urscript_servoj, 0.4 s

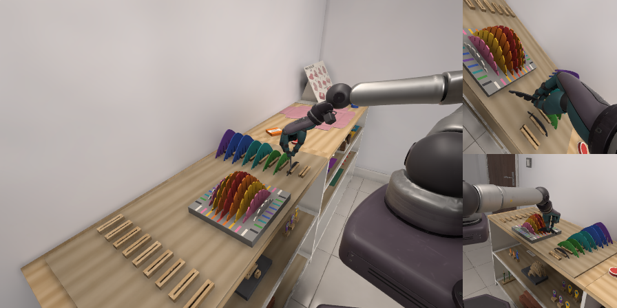R joints 89 76 89 119 -71 42 -12, 460 -86 135, 6 3 -100, 79 60 6, 0, tips 15 41 125, 24 53 126, 6 54 125, -10 43 56, -22 42 51. Torso joints 663. Base. Camera 14 503 524, 71 -52 -48, -61 -79 -5
servoj([1.5615, 1.3297, 1.5476, 2.0838, -1.2432, 0.7314, -0.2109])
rq_move(255)
set_thumb([0.015, 0.041, 0.125])
set_index([0.024, 0.053, 0.126])
set_middle([0.006, 0.054, 0.125])
set_ring([-0.010, 0.043, 0.056])
set_little([-0.022, 0.042, 0.051])
set_torso([0.663])
set_base([0.000, 0.000, 0.0000])

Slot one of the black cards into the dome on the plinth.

servoj([1.3028, 1.3228, 1.6668, 2.0520, -1.1006, 0.8545, -0.3268])
set_thumb([0.017, 0.059, 0.118])
set_index([0.021, 0.043, 0.122])
set_middle([0.005, 0.046, 0.121])
set_ring([-0.010, 0.044, 0.056])
set_little([-0.021, 0.042, 0.051])
